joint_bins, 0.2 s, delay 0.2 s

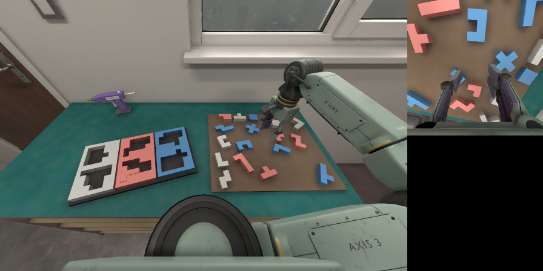R joints 90 101 -80 105 -76 97 -89, 612 -275 92, -1 1 -100, 96 28 0, 54. Torso joints 591. Base. Head 0 50. Camera 233 0 516, 64 0 -77, 0 -100 0

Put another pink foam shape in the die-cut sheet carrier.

126 127 124 115 125 127 128 114 128 128 128 128 128 128
